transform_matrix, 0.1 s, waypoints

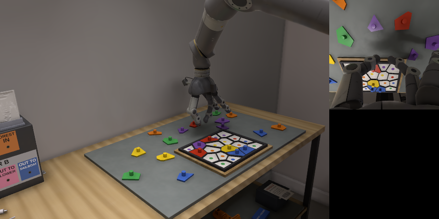R 660 -132 84, 0 0 -100, -24 -97 0, 20, tips 0 -23 176, 30 123 158, 0 20 178, -30 125 157. Base. Camera 136 787 487, 58 -75 -32, -80 -60 -4
matrix: 0.970 -0.242 -0.004 0.660 -0.242 -0.970 -0.001 -0.132 -0.003 0.002 -1.000 0.084; gripper: 0.020; thumb: 0.000 -0.023 0.176; index: 0.030 0.123 0.158; middle: 0.000 0.020 0.178; ring: -0.030 0.125 0.157
base: 0.000 0.000 0.000

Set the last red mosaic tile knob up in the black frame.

matrix: 0.980 -0.199 0.000 0.721 -0.199 -0.980 -0.002 -0.185 0.001 0.002 -1.000 0.078; index: 0.030 0.124 0.158; ring: -0.030 0.123 0.158
base: 0.000 0.000 0.001
